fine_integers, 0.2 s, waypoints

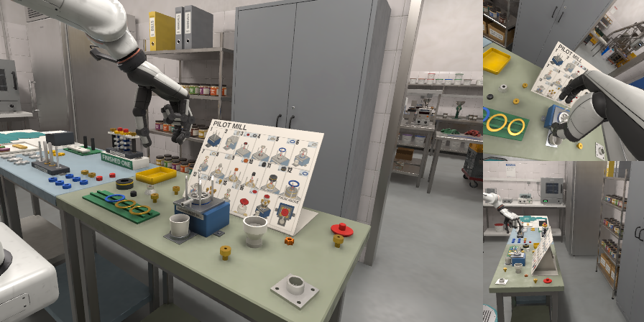R 485 -46 239, 2 0 -100, 98 -19 2, 67, tips 21 23 176, 33 110 178, 9 111 178, -14 57 93, -30 56 85. Base. Camera 3 -631 371, 80 55 -25, 57 -82 5
48451,-4594,23916,24090,19959,174,6663,2144,2270,17643,3340,11013,17784,905,11113,17757,-1414,5731,9348,-3023,5577,8488,0,0,0

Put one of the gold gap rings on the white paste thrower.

47785,-2913,21487,22609,21749,329,6691,2146,2247,17643,3338,11028,17786,902,11117,17753,-1389,5668,9319,-3046,5597,8436,0,-9,0
